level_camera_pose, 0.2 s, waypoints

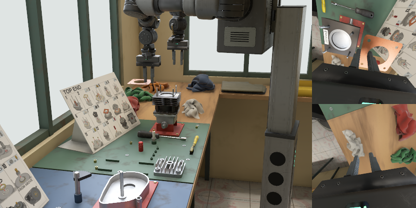R 117 345 1997, 0 100 0, -96 0 26, 30. L -40 382 1717, -1 100 0, -98 -1 21, 21. Base. Camera 1435, 0 28 96, 100 1 0
R529586749500600500404500526030 L490596679499600500402499521021 B500500500

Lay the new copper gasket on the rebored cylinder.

R529586749500600500404500527030 L501596677499600499402499521018
